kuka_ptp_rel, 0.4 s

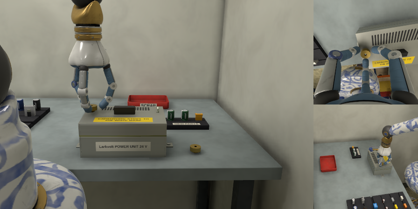R joints -69 29 -77 124 36 54 82, 411 31 103, 0 0 -100, -36 -93 0, 32, tips 0 -24 147, 21 12 147, -21 12 147. Torso joints 469. Base. Camera -151 -278 274, 93 25 -26, 26 -97 2

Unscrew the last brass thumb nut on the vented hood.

PTP_REL {A1 -2.72, A2 11.28, A3 -8.62, A4 0.31, A5 11.43, A6 7.51, A7 37.84}
GRIP(32.8)
